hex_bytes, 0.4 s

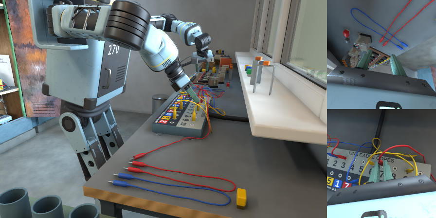R 134 248 877, 62 78 8, 13 0 -99, 11. L 246 210 1430, 13 84 53, -99 13 3, 52. Base. Camera 347, 1 32 95, 100 -2 0

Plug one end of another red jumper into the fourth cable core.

7827F389B8028147FEFFF7897F5BF2854570A6886C800800800
